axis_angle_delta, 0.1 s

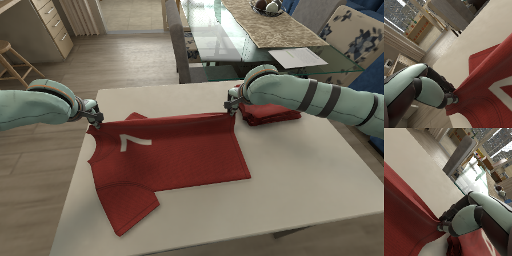R 592 -214 86, 0 -1 -100, 100 2 0, 0, tips 13 28 105, 18 41 105, 3 41 106. L 583 219 84, 1 1 -100, -100 -2 -1, 0, tips 12 -29 105, 18 -41 105, 3 -42 106. Base. Head -8 38. Camera 191 -12 504, 63 -11 -77, -14 -99 3

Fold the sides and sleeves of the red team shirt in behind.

right position: -1.8 0.0 1.4; rotation: 0.00 0.10 0.99 0.5; gripper: 0.0; thumb: 0.7 4.5 -2.8; index: -0.4 -2.9 -1.9; middle: 0.2 -1.6 -1.0
left position: -1.8 0.0 1.4; rotation: -0.15 0.97 -0.18 0.2; thumb: 0.7 -4.3 -2.8; index: -0.4 2.8 -1.9; middle: 0.2 1.6 -1.1
base: 0.0 0.0 0.0
